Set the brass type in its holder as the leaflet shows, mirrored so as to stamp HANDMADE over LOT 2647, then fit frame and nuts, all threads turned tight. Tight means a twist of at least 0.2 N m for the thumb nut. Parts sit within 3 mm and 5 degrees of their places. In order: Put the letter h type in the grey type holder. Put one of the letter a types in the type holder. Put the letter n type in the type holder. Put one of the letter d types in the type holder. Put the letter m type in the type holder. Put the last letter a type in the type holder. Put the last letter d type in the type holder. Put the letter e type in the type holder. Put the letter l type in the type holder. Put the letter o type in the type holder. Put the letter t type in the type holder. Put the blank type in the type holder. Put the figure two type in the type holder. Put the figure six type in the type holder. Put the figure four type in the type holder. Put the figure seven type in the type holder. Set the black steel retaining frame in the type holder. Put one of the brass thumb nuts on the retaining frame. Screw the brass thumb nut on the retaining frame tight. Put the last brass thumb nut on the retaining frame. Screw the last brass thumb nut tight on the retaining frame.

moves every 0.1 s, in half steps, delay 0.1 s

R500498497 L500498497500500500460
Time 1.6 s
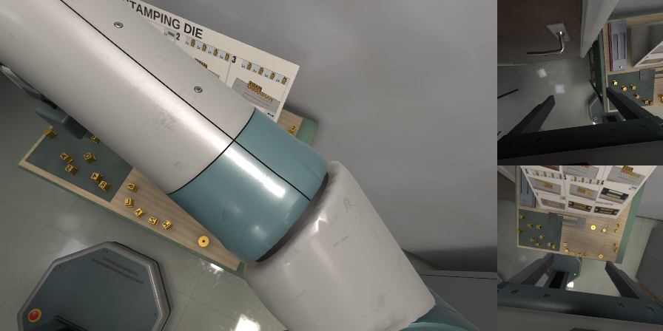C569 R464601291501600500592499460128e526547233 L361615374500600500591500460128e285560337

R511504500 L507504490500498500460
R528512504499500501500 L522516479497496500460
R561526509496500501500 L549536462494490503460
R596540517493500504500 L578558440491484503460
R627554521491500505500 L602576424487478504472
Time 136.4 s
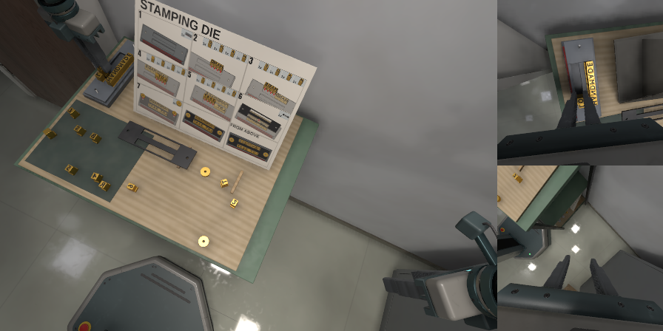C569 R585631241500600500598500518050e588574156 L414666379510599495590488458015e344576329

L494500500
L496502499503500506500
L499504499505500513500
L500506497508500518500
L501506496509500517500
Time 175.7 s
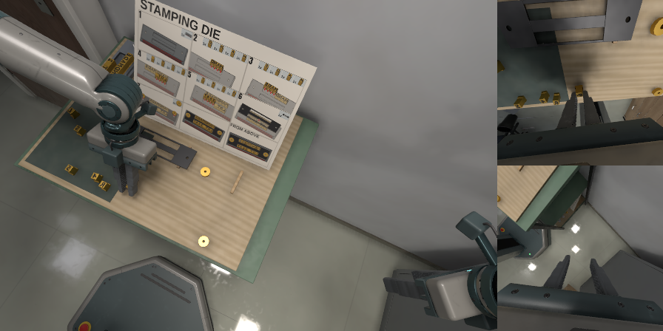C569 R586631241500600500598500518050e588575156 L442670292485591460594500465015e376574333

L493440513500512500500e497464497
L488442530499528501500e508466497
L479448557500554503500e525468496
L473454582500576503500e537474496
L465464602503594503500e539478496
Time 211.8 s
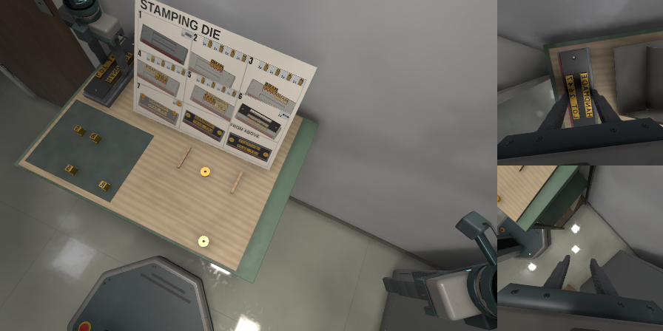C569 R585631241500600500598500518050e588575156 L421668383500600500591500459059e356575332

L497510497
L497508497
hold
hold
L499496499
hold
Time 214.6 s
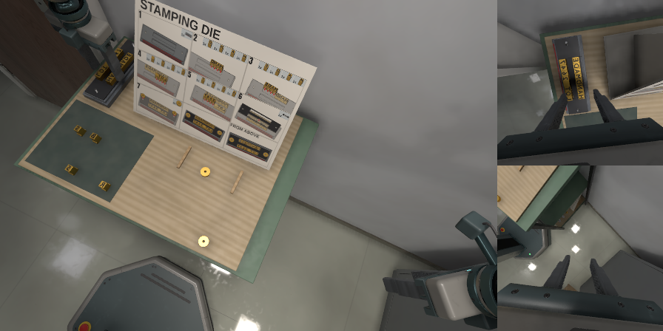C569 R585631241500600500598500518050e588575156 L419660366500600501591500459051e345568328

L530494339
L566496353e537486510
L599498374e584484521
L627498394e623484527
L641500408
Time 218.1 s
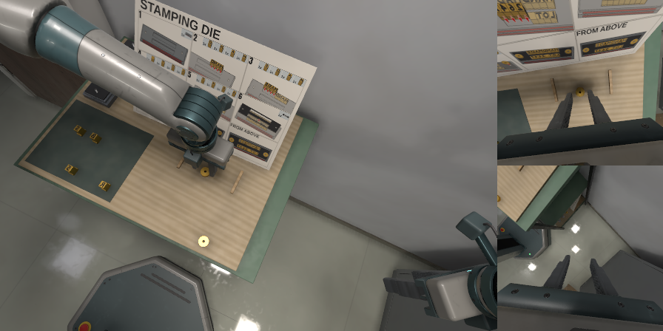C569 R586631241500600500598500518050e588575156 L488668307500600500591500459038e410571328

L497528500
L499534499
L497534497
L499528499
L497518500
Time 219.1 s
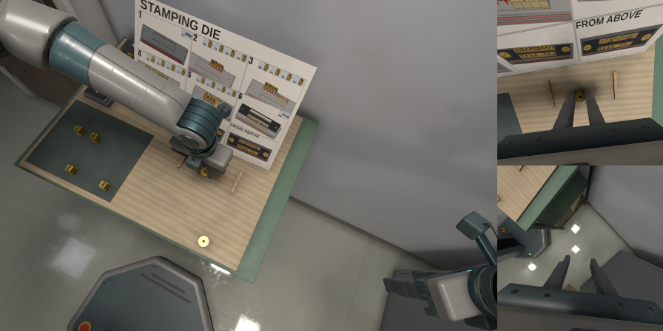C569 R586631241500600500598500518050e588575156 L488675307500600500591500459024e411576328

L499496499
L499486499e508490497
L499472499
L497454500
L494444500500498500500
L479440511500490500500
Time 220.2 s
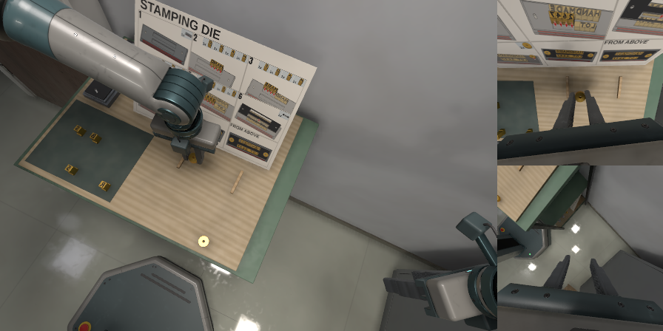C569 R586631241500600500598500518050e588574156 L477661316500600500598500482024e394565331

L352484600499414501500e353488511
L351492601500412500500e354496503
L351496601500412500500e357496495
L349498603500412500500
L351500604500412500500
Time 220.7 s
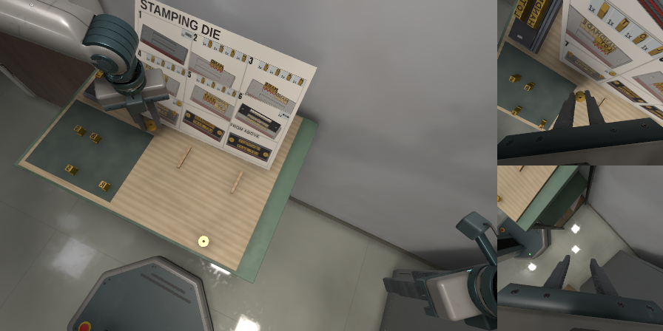C569 R586631241500600500598500518050e588575156 L448658336501600500592500540024e364563331

L349504603500412503500
L353508601501414501500e393510477
L359514595501418501500
L384520577501432501500
L413522558501450501500
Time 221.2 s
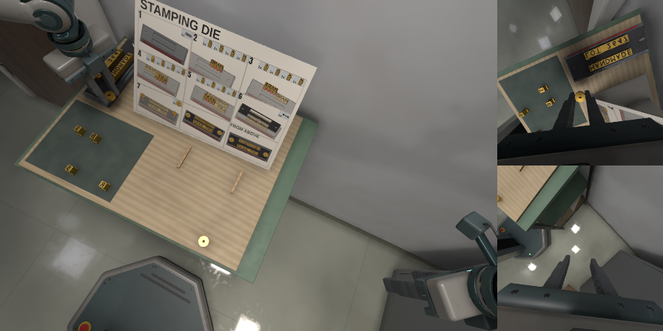C569 R585631241500600500598500518050e588575156 L420660356501600500554500584024e342566327

L446518534501470501500
hold
L489502506
L496498502500498500500
hold
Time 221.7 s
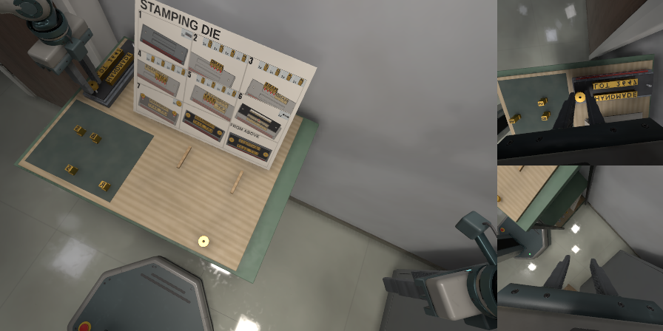C569 R585631241500600500598500518050e588575156 L411663362500600500538500592024e338568326

L499498499
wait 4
L500498497
hold
hold
hold
L499500499
L499502499
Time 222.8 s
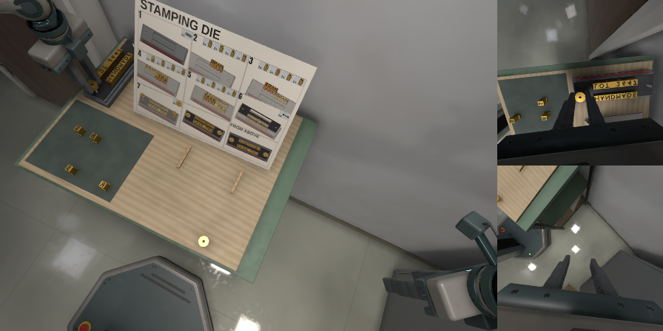C569 R585631241500600500598500518050e588575156 L411663362500600500538500592024e338568326

L497506500
L497510500
L497512500
L499512499
L499510499
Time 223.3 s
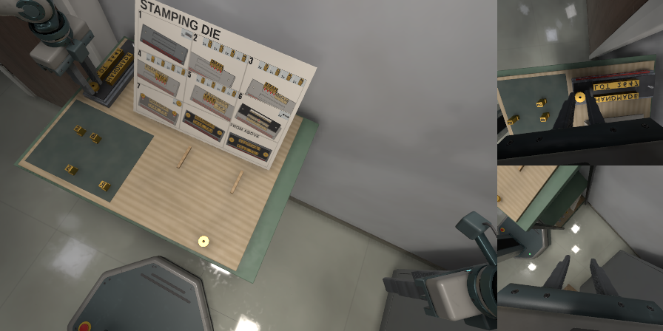C569 R585631241500600500598500518050e588575156 L411665362500600500538500592024e339569326

L497510497
L499508499
L499508499
L499506499
L499498499
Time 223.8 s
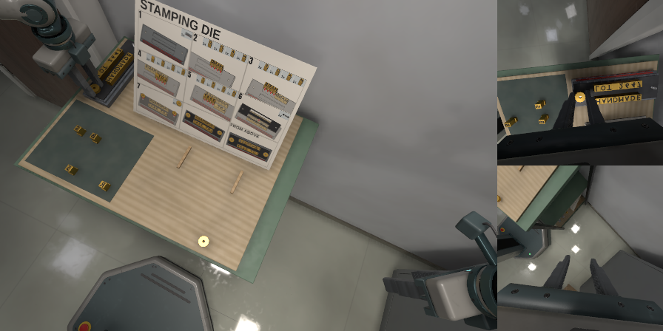C569 R585631241500600500598500518050e588575156 L411667362500600500538500592024e339570326

hold
hold
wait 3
L500498500501546499500
L500500500501592499500
L500500500501630499500e501508501
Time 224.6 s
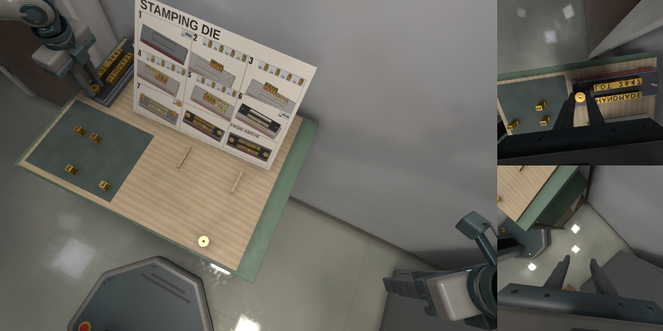C569 R585631241500600500598500518050e588575156 L411667362500600500555500584024e339570326

L500500500501644499500
L500500500501650499500
L500500500500650500500e506506503
L500500500500652500500
L500500500500652500500
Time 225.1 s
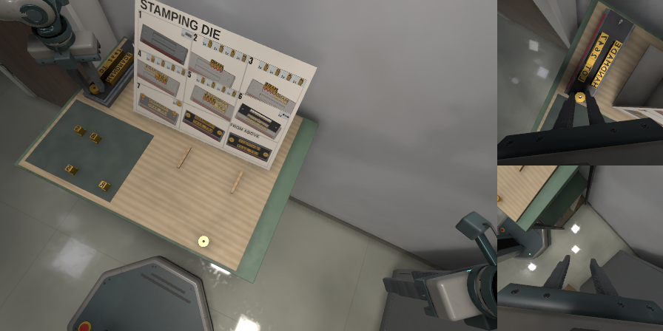C569 R585631241500600500598500518050e588575156 L411667362500600500600500499024e338571326

L500500500501652499500e506504503
L501500499501652499500
L501500499501652499500
L501500499500652500500e506506503
L500500497500652500500
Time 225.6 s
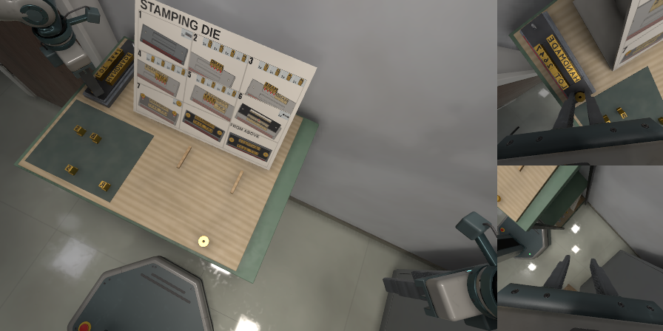C569 R585631241500600500598500518050e588575156 L411667362500600500550500413024e338572326

L500500497501652499500e506504503
L500500497501652499500
L499500499501652499500
L499500499500652500500e506504503
L499500499500652500500
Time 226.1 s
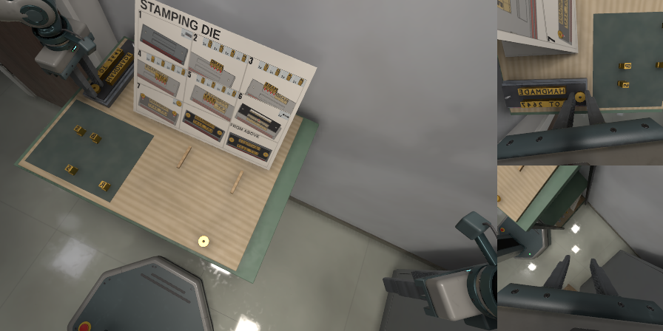C569 R585631241500600500598500518050e588575156 L411667362500600500450500413024e338573326

L499500499501654499500
L499500499501654499500e500502500
L499500499501652499500
L499500499501652499500
L499500499501652499500e500506500
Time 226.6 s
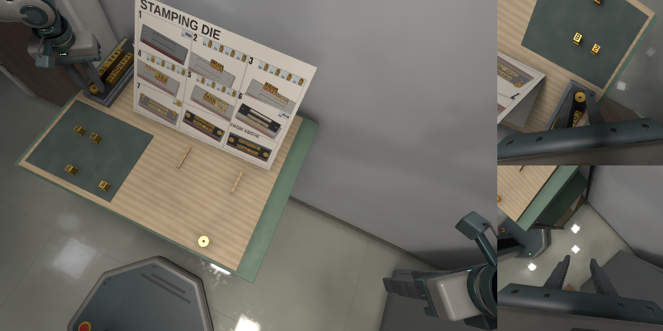C569 R585631241500600500598500518050e588575156 L411667361500600500400500499024e337574326

L499500499501652499500
L497500500500650500500
L497500500500616500500e506504503
L499500499500570500500
hold
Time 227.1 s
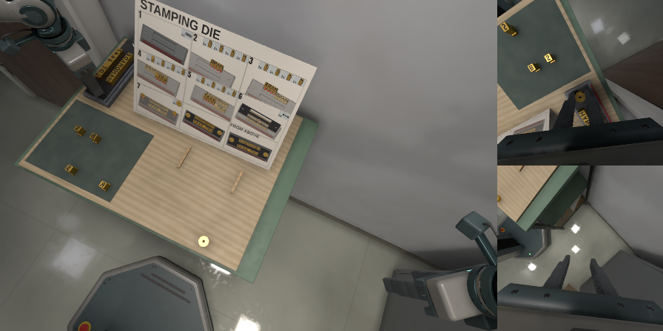C569 R585631241500600500598500518050e588575156 L411667362500600500433500574024e337575326

hold
hold
hold
L500500500500452500510
L500502500500404500508e510500504
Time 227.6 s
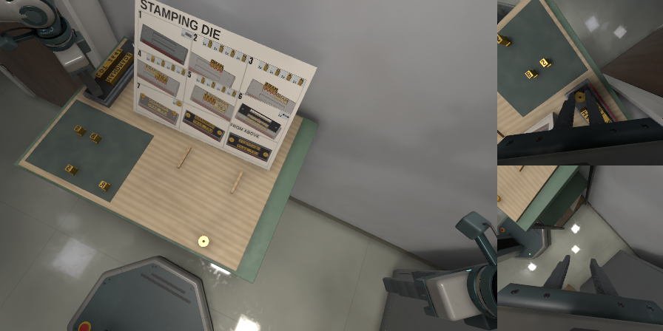C569 R585631241500600500598500518050e588575156 L411667362500600500439500579024e337574326

L500502500500366500500
L500500500500352500500
L499498499501346499500e504496501
L499498499501344499500
L499498499500342500500
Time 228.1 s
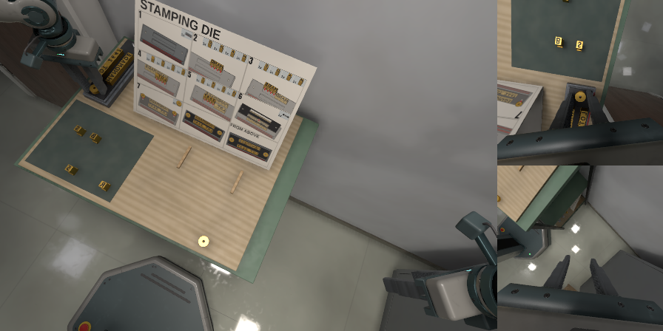C569 R585631241500600500598500518050e588575156 L411667362500600500401500490032e337574326

L499498499500342500500e510498504
L499498499500342500500
L499498499500342500500e509492503
L499498499500342500500
L499496499500342500500
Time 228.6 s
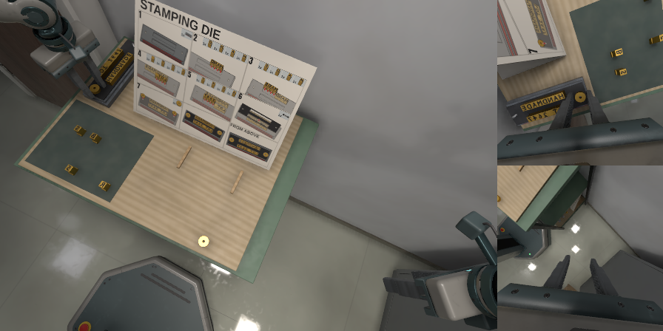C569 R585631241500600500598500518050e588575156 L411667362500600500462500407032e338573326

L499498499500344500500e504496501
L499498499500344500500
L499498499500344500500e509492503
L499498499499342499500
L499498499499342499500
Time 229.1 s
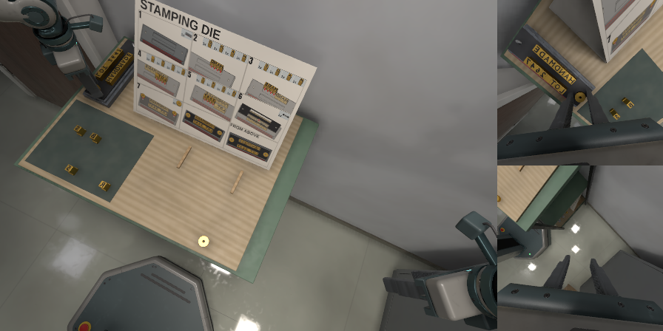C569 R585631241500600500598500518050e588575156 L411667362500600500563500422032e338572326

L499498499501342499500e504496501
L497500497500342500500
L499500499500342500500e509492503
L499498499499342499500
L499498499500342500500
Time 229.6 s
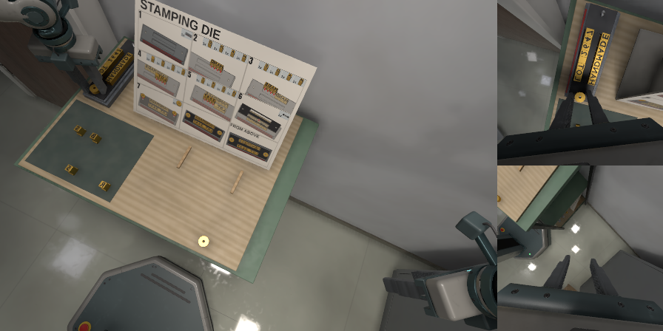C569 R585631241500600500598500518050e588575156 L411667362500600500600500508032e338572326

L499498499500342500500e509496503
L499498499500344500500
L499498499501344499500e509494503
L499498499501350499500
L497498497501390499500
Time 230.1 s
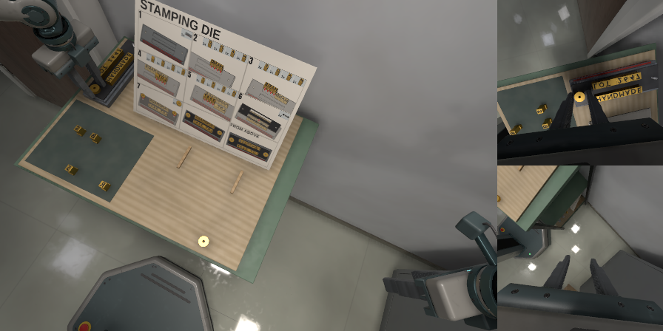C569 R585631241500600500598500518050e588575156 L411667362500600500531500595032e339570326

L497498497500444500468
L499498499500520500500e504498501
L499500499500584500500
L499500499500628500500e506504503
L499500499500648500500
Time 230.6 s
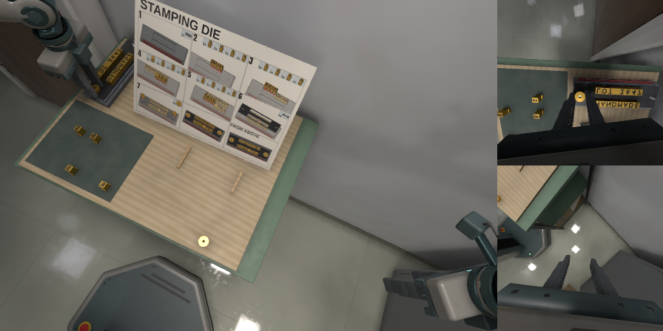C569 R585631241500600500598500518050e588575156 L411667362500600500541500591024e339570326

L497500500500654500500e506504503
L497500500500656500500
L497500500500658500500
L499500501501658501500e506506503
L499500501501658501500
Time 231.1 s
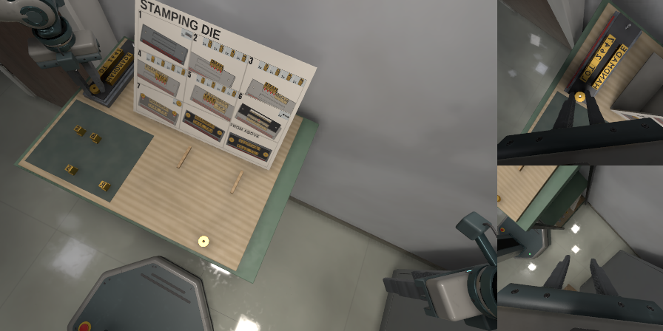C569 R585631241500600500598500518050e588575156 L411667362500600500600500509024e338572326

L500500500501658501500
L500500500500658500500e506506503
L500500500500658500500
L500500500501658499500
L500500500501658499500e506504503
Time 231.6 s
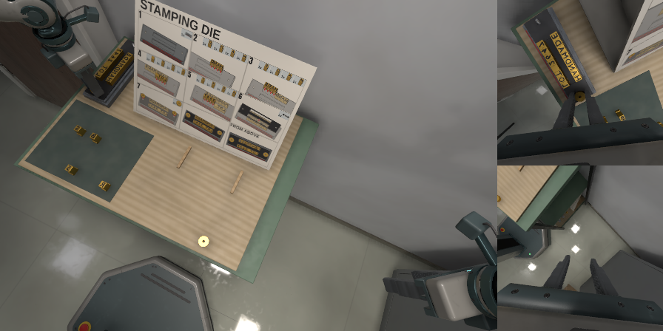C569 R585631241500600500598500518050e588575156 L411667362500600500555500416024e338573326

L500500500501658499500
L500500500501658499500
L500500500501656499500e506504503
L500500500501656499500
L500500500501658499500
